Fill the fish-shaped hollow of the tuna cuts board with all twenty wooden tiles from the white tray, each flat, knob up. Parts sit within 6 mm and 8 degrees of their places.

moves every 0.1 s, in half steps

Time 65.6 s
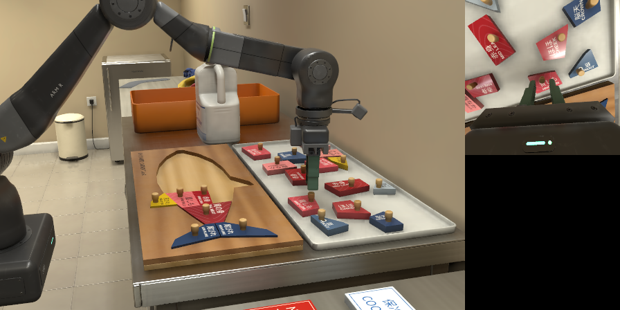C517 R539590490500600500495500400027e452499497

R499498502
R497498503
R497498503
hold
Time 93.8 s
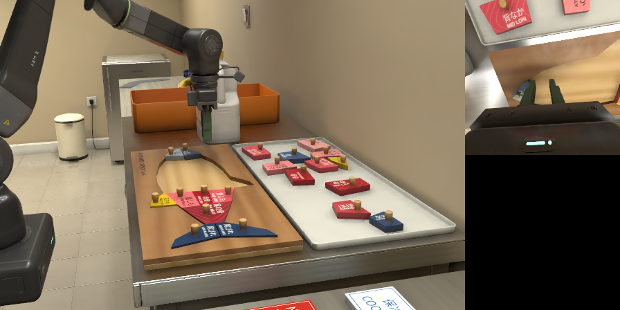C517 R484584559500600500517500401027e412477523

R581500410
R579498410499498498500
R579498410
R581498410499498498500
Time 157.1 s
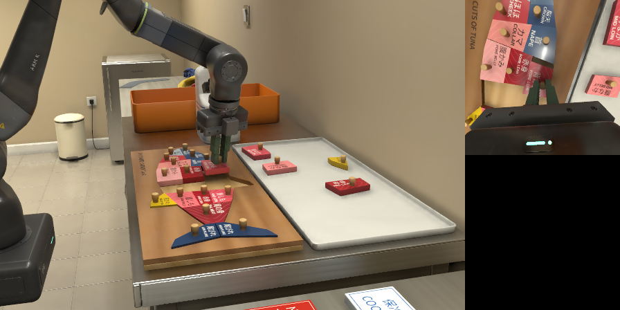C517 R490591534489598518584500554012e423478510

R498500501
R497502503
R497506503
R498508501
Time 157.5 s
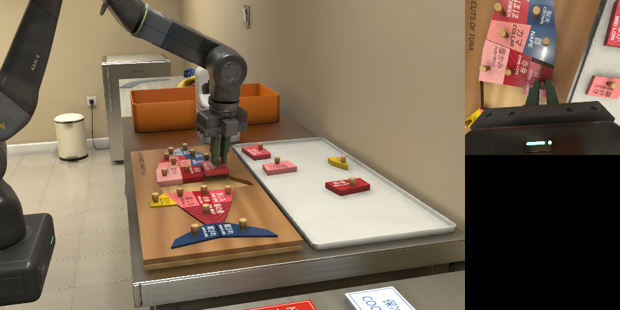C517 R490592535489598518584500554012e423478510

R498510499
R498510499
R496508501
R497504505
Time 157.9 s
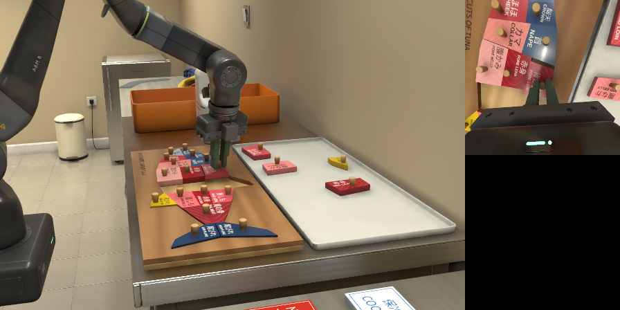C517 R490594535489598518584500554012e424479511

R498504507
R498504507
hold
R498500501500500500515
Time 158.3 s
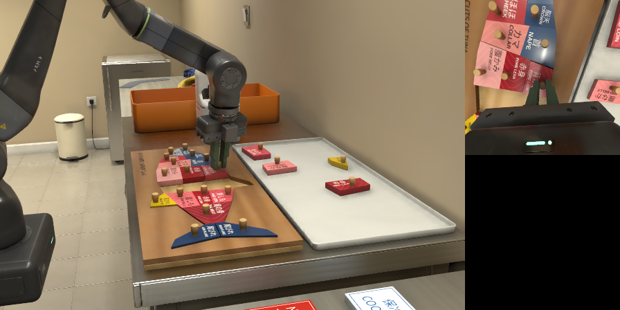C517 R490595537489598518584500554012e425479511

R498500499
hold
hold
hold
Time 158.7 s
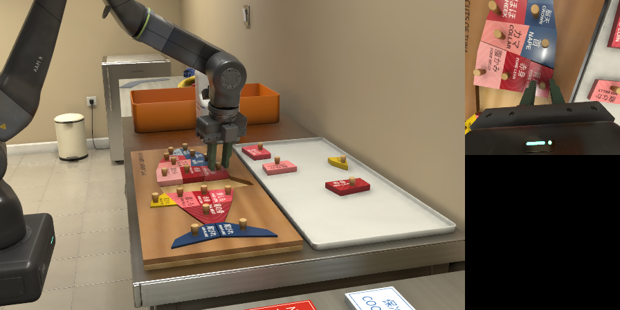C517 R489595537489598517584500554027e425480512

hold
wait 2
R498482501
R502464499
R519452503502502499500
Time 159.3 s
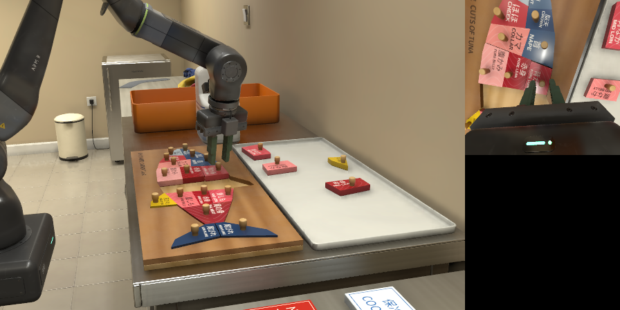C517 R490590537489598518584500553027e423478511

R541454507502508501500
R572466514505524503500
R598482519507542504500
R610492522511558503500
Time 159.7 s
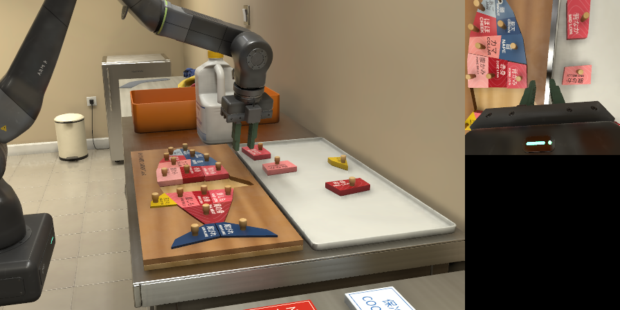C517 R508584540491597524594500533027e430483511

R612496522513568503500
R610496522515572500500
R612498522514574498500
R612498522514574496500
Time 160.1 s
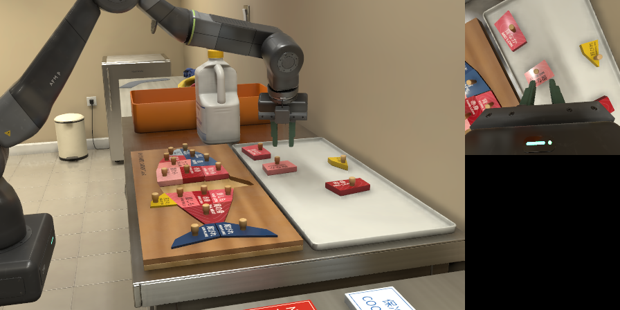C517 R532584545507594534598500480027e442492512

R612500524513574494500
R612500524512572492500
R610500524512568492500
R601506520509552494500
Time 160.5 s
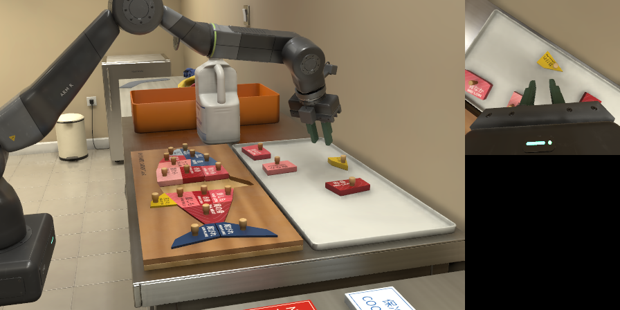C517 R556584550527590533576501435027e451502515

R586516518505534495500
R559522513503518495500
R535522507
R515512502
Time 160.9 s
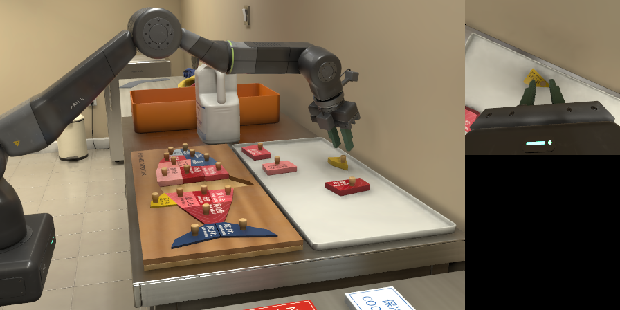C517 R568589553533589531568501427027e459515519

hold
hold
hold
R496518501
